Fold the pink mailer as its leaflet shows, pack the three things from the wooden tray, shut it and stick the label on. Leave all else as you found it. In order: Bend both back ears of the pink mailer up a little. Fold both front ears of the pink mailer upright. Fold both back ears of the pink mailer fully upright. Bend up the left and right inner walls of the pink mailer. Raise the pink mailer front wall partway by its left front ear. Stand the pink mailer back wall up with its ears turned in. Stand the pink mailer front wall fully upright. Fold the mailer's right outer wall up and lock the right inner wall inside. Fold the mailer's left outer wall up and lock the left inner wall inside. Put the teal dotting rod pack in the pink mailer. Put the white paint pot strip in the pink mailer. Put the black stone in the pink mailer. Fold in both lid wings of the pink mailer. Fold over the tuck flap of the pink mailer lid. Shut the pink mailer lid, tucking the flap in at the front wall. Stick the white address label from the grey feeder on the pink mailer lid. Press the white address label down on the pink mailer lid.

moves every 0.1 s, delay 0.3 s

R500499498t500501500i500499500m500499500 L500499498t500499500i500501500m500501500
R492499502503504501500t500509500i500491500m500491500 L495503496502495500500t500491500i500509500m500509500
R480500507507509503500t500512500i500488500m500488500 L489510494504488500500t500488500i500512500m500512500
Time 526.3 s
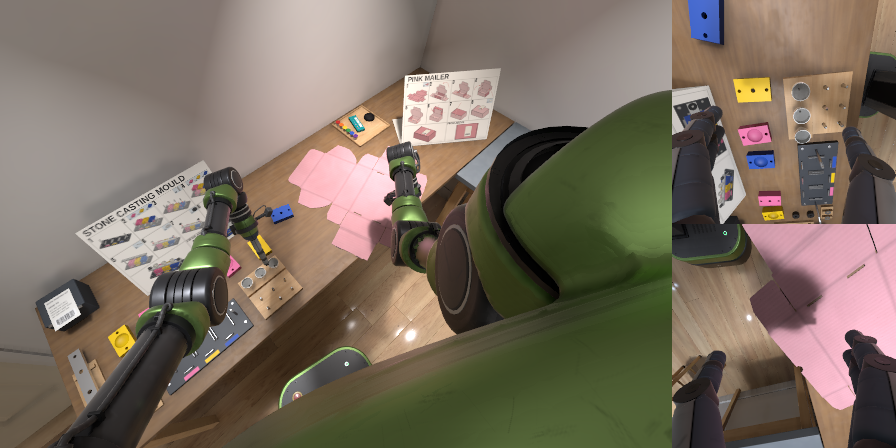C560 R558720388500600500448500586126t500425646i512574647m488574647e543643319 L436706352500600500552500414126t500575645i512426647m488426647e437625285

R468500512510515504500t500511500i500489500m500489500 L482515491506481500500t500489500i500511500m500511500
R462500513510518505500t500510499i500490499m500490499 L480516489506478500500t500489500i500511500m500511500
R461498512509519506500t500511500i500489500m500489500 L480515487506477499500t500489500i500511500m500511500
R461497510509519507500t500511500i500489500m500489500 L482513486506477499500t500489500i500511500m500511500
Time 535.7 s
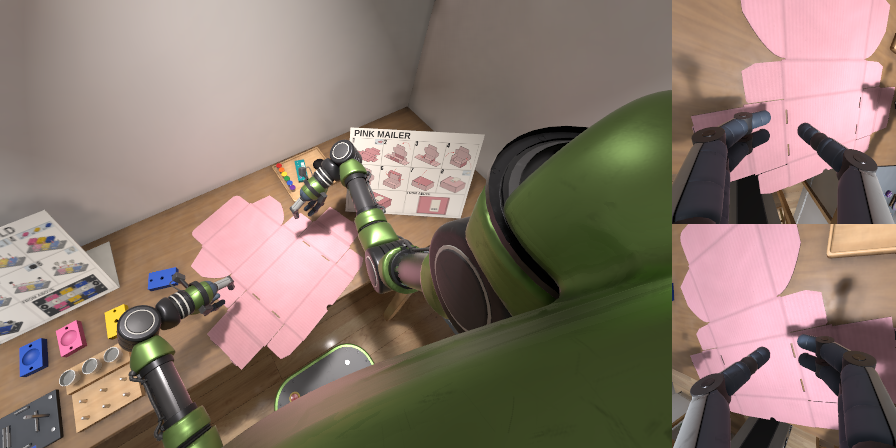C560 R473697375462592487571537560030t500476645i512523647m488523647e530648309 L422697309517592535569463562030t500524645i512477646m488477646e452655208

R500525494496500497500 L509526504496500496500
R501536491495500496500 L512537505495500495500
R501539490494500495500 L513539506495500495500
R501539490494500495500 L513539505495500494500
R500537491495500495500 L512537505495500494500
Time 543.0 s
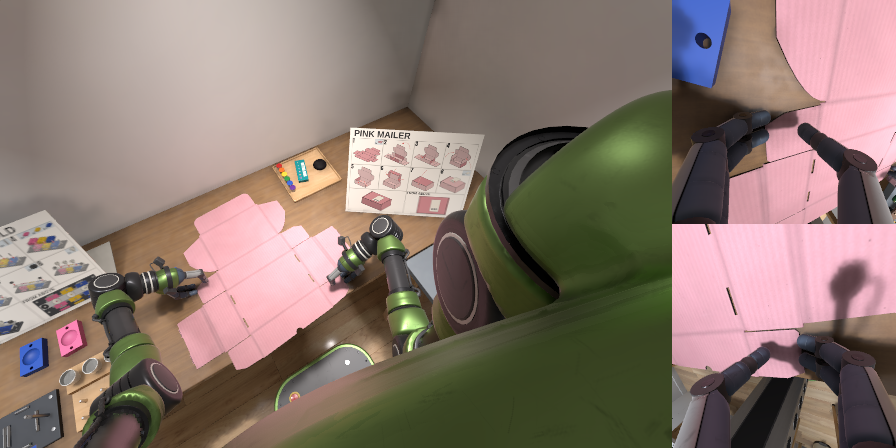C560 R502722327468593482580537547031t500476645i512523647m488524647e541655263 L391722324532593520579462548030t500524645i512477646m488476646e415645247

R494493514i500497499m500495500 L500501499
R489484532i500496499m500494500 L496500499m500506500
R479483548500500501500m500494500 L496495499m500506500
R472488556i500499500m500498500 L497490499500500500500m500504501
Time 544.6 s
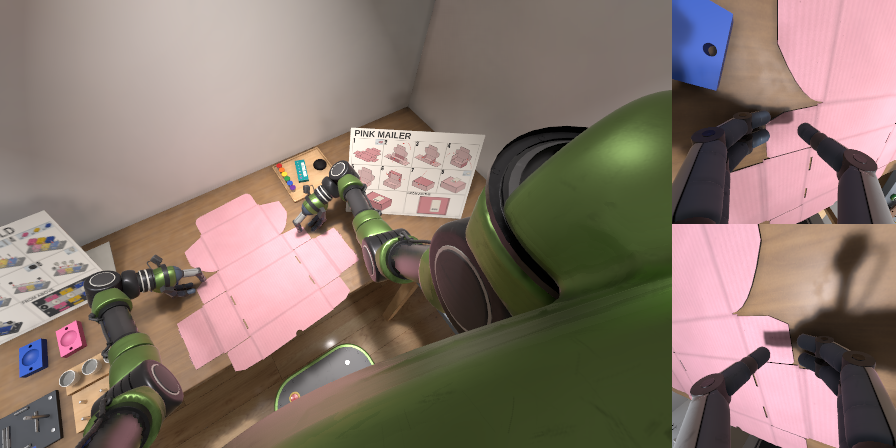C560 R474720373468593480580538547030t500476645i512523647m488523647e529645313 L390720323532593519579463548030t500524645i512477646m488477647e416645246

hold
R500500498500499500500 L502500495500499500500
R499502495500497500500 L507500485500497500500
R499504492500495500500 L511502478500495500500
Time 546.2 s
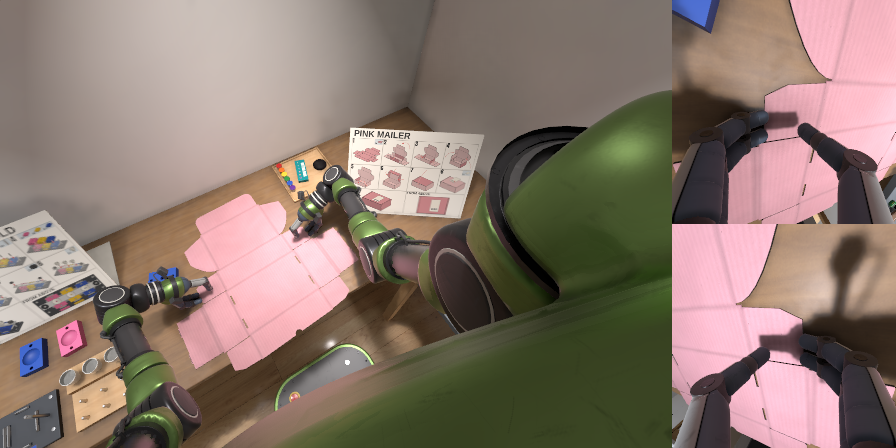C560 R471722370469593479576537553032t500476645i512525647m488525647e527645314 L396722317530593521576463553032t500524645i512474647m488475647e424650238

R498493496i500496500m500496500 L504493501i500505500m500505500
R498490497i500495499m500495499 L504490501i500506500m500506500
R498485496i500493499m500493499 L504485501i500508499m500507499
R495479495 L506480504m500509498
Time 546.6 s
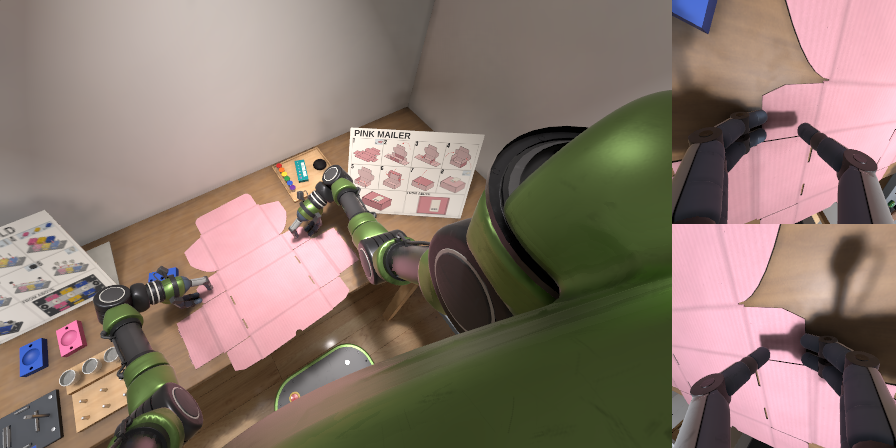C560 R471721369470593479576537553034t500476645i512527647m488527647e527645313 L396721317530593521576463553034t500524645i512473647m488473647e425650237

R491473493500501501500i500492498m500491498 L509473511500501499500i500510498
R485470490500502501500i500491498m500490498 L513470519500503499500m500510497
R479471488499503501500i500489498m500489498 L519470525i500511497m500511497
R474476485499503501500m500489497 L524476529501504499500i500512497m500512497
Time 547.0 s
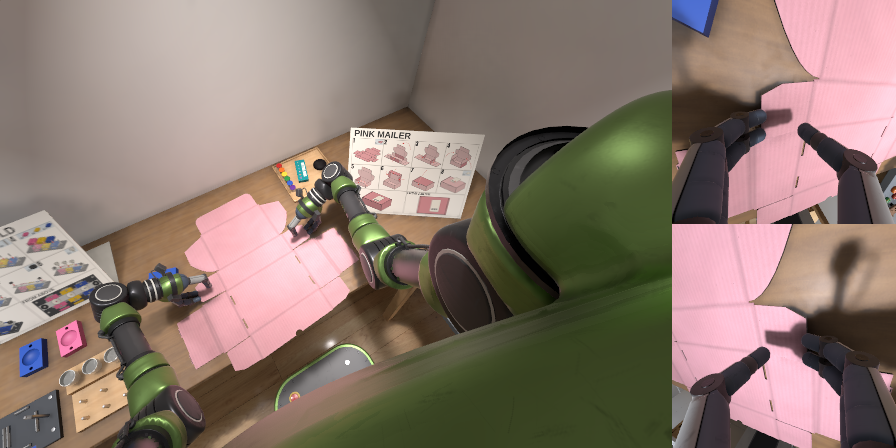C560 R470716368470593479576537553035t500476645i512528648m488528648e528646311 L397716318530593521576463553034t500524645i512472648m488472648e426651236

R469483483499503501500i500489498m500489498 L529483531i500512497m500511497
R466491483499503501500i500492498m500492498 L531492532501504498500m500508498
R467494484499503501500i500501500m500502501 L529494531501503499500i500498501m500497501
R469501483i500505501m500505501 L529501526i500494502m500494502
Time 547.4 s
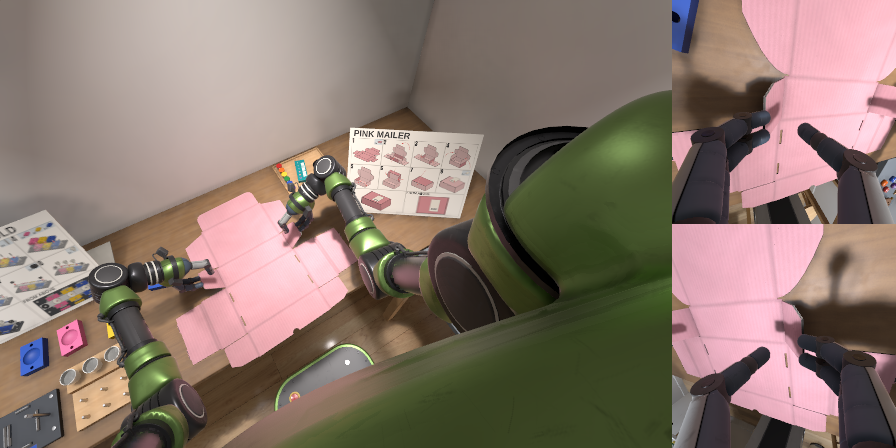C560 R463706366469593481578536551028t500476645i512521646m488521646e527648307 L402706326530593520578464551027t500524645i512480646m488480646e426650240

R471510481500502501500i500506501m500506501 L529510521501501500500i500493502m500493502
R475520483m500504501 L527520515
R480528487 L521527512
R486533491 L516533509
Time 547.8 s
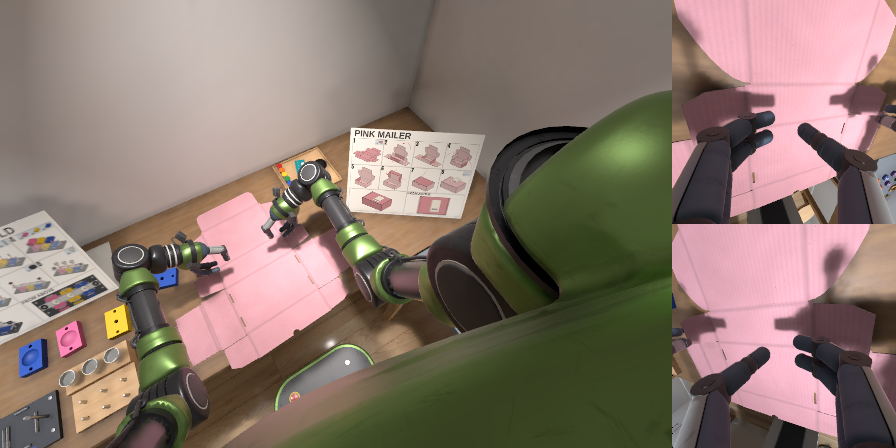C560 R452705359469593481580537548027t500476645i512519646m488520646e525649303 L413705335532593519579463548026t500524645i512481646m488480646e428649243

R489536493i500501500 L511536507i500499500
R493530495 L508531503
R497518496
L502506499
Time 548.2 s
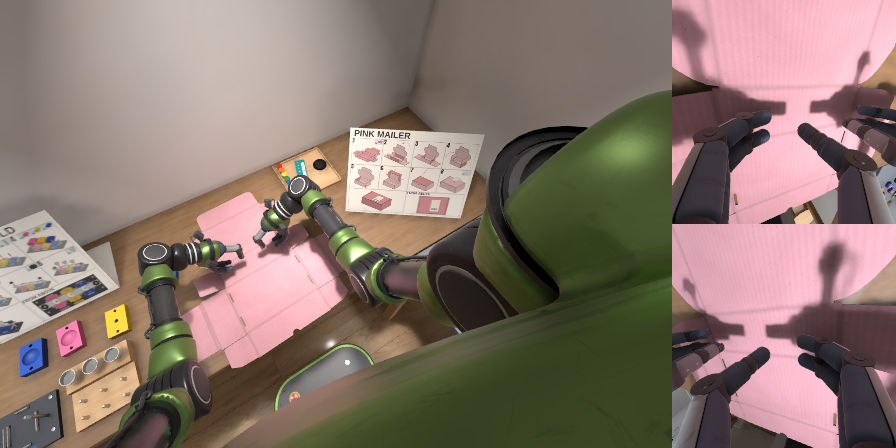C560 R445715355468593481580537547030t500476645i512522646m488523647e522649303 L420715340532593519579463548029t500524645i512478647m488477646e429648247

hold
hold
hold
R505489502 L496489497
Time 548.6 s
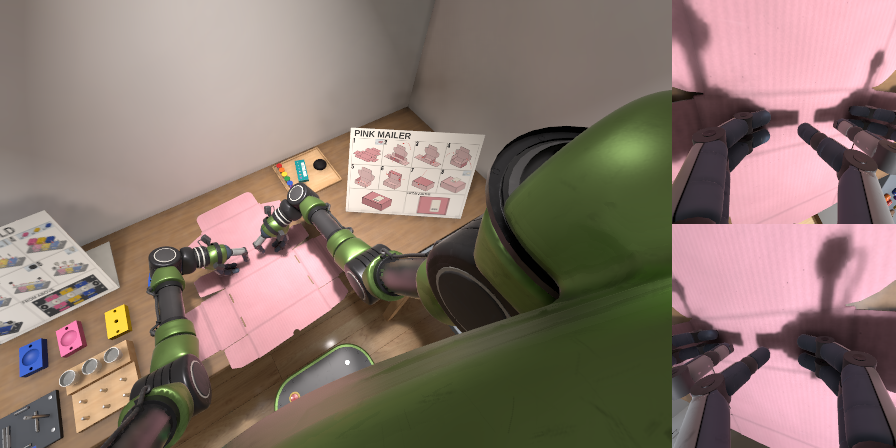C560 R444721354468593481580537547030t500476645i512523646m488523647e521648304 L421721341532593519579463548029t500524645i512477647m488477646e428647249

R513471505 L490471491
R524458500 L489458479
R534457487 L495457464
R542466473 L504466450
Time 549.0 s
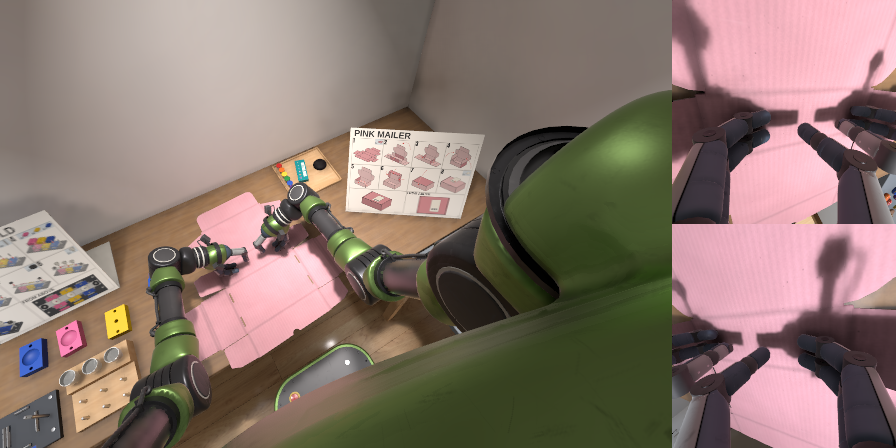C560 R445720355468593481580537547030t500476645i512523646m488523647e521648304 L421720340532593520579463548029t500524645i512477647m488477646e428648249

R547477465 L508477442
R552489466 L507488438
R556499471 L500499437
R558507476 L494507437
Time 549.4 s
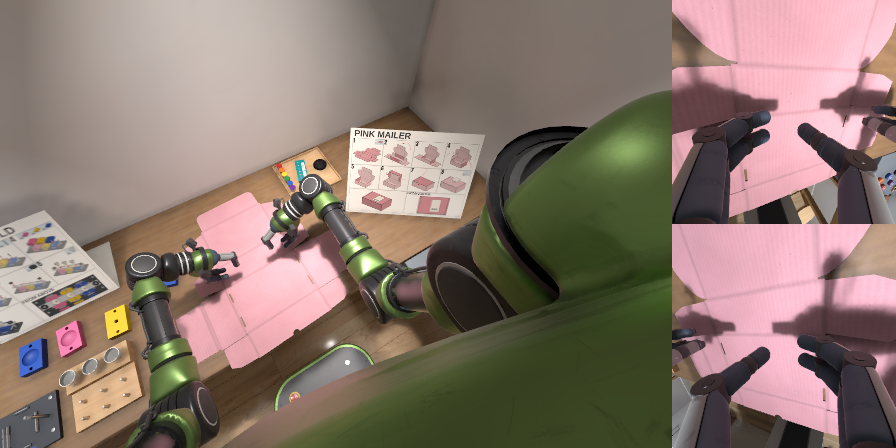C560 R456706350468593482580537547030t500476645i512523646m488523647e528652295 L419706328532593520579463548029t500524645i512477647m488477646e432652238

R559510479 L490511437
R559513479 L490513438
R558516477 L493516438
R555521473 L498520439
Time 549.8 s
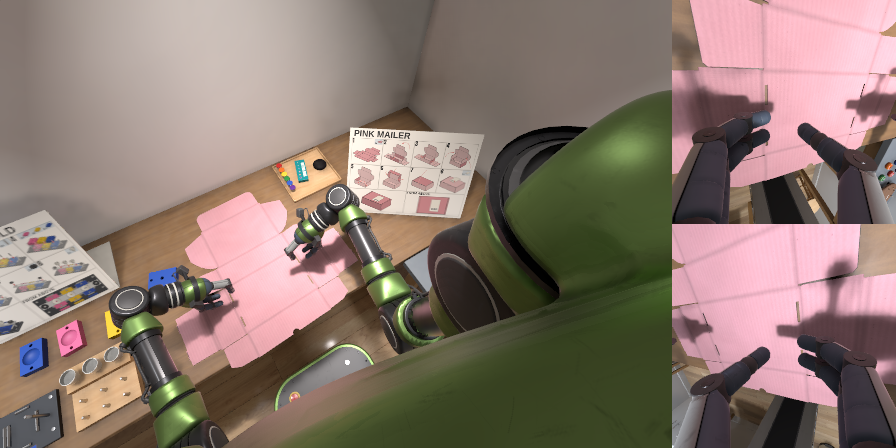C560 R475706341467593481580537547030t500476645i512523646m488523647e537655281 L418706308532593520579462548029t500524645i512477647m488477646e441655223

R549526469 L505526441499501500500
R537524472 L508524454
R522516481 L507516472
L503507489
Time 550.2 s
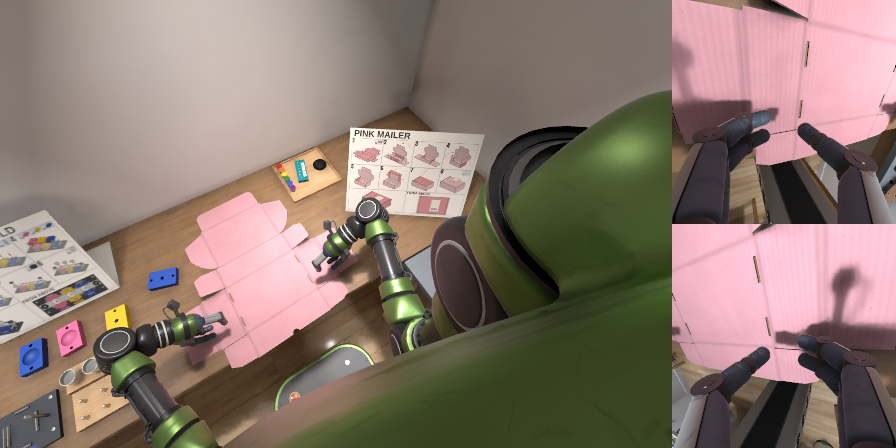C560 R494712333467593481580538547030t500476645i512523646m488523647e541655269 L416712287532593520579462548029t500524645i512477647m488477646e449655214

hold
hold
hold
hold
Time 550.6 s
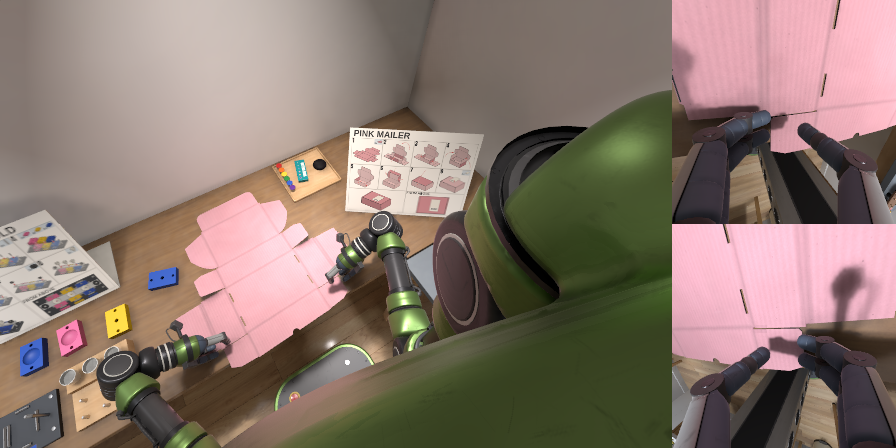C560 R501717327468593481580537547030t500476645i512523646m488523647e541655262 L418717278532593520580462547029t500524645i512477647m488477646e455655210

hold
R501499499 L500499498
R501499499
L500499498
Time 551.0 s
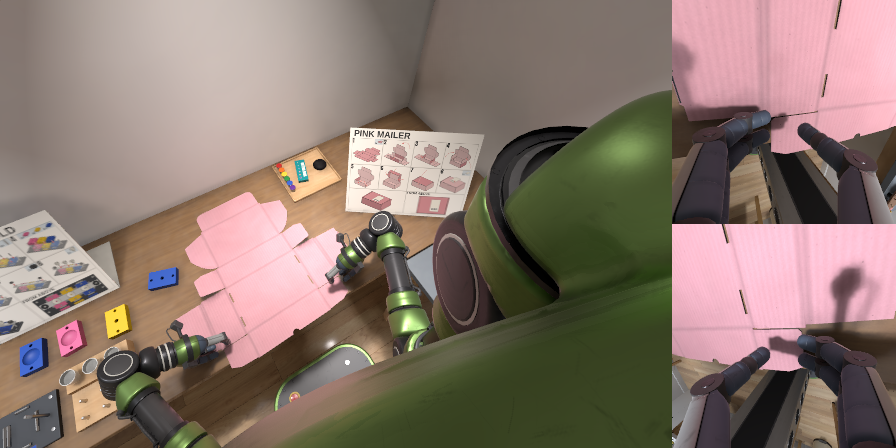C560 R501717327468593481580537547030t500476645i512523646m488523647e541655262 L418717277532593519580463548029t500524645i512477647m488477646e455655210

hold
hold
R501504498500498500500 L505503495500499500500
R502508497500497500500 L509508491500497500500
R503512497500496500500 L512512488500496500500
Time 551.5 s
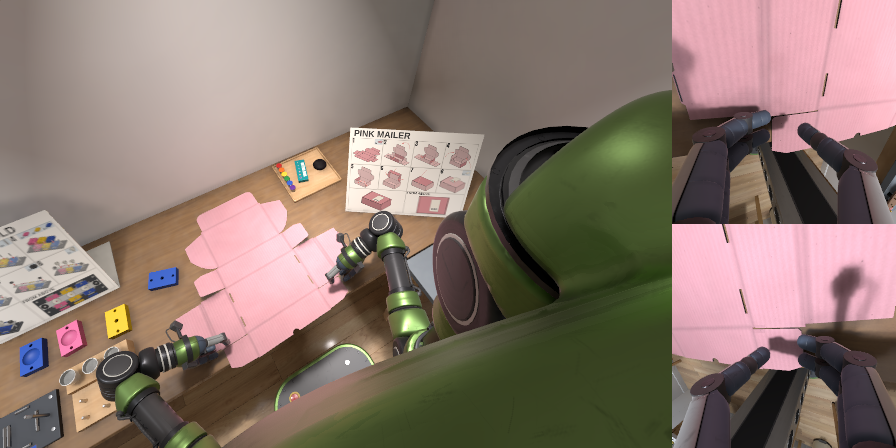C560 R502717327468593481580537547030t500476645i512523646m488523647e541655262 L418717277532593519580463548029t500524645i512477647m488477646e455655210

R504512497500497500500 L513512488500496500500
R502511497 L510511492
R500508497500499500500 L507508496
R497505497 L505505500
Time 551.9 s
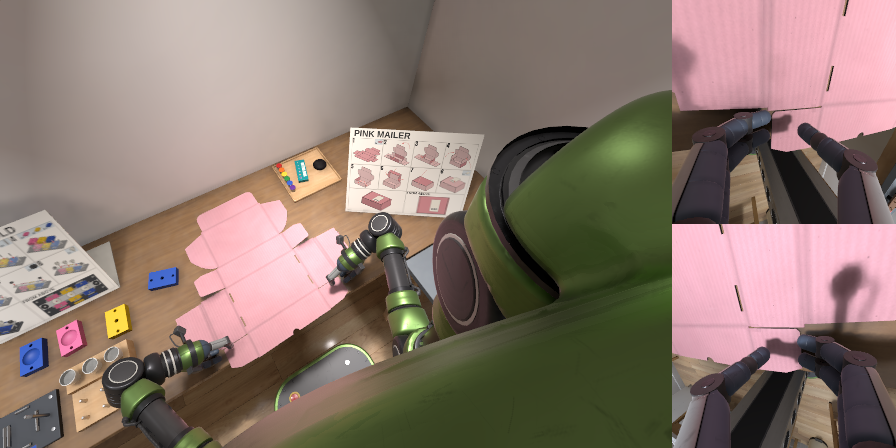C560 R502720327469593480578537550030t500476645i512523646m488523647e541655263 L420720274532593520578463550029t500524645i512477647m488477646e458654208

R495502497 L505502502
R494501495 L506501504
R494500495i500500501 L507501504
R495500495
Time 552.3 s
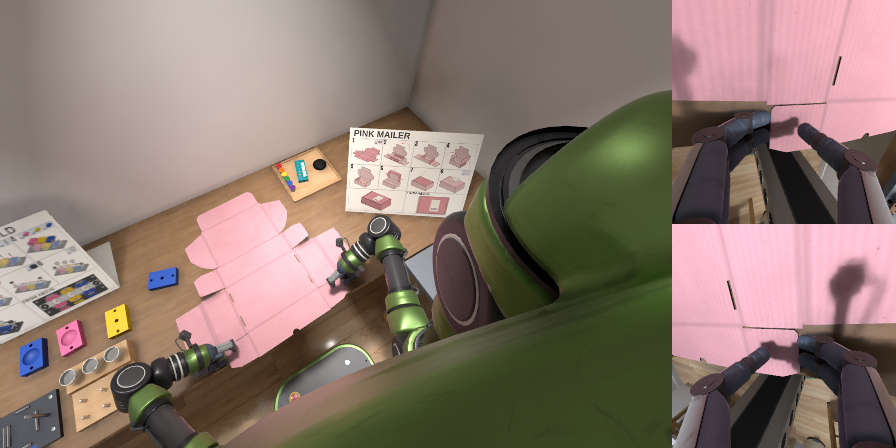C560 R502722326469593479578537551030t500476645i512523646m488522646e541655264 L423722273531593520577463551029t500524645i512478646m488477646e460654207

L504501502
R498500497 L503500501
R498498497 L503497501i500503500m500503500
R498495497i500496499m500496499 L503494501501500499500i500504500m500504500
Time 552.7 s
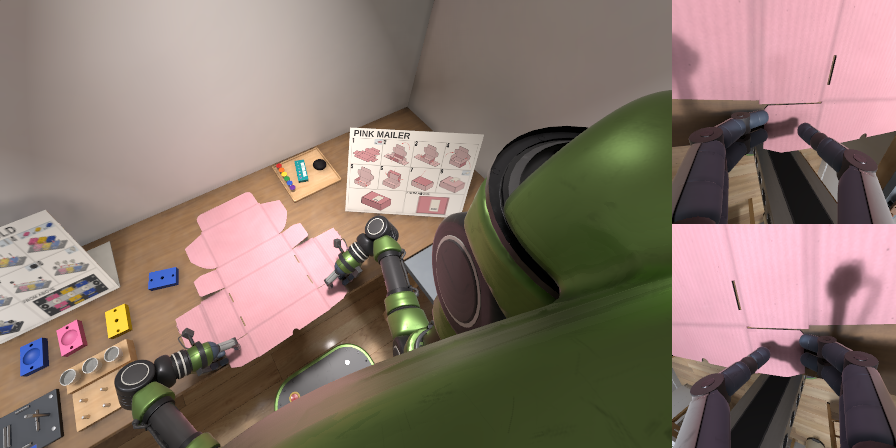C560 R500722325469593480578537551033t500476645i512526647m488526647e541655263 L424722275531593520578463551032t500524645i512475647m488475647e461653206

R498491497i500495499m500495499 L503491501i500505500m500505500
R498487497i500494499m500494499 L503487501i500506499m500506499
R497483496i500493499m500493499 L505483501i500508498m500508498
R493477493i500492498m500492498 L509477504m500509498
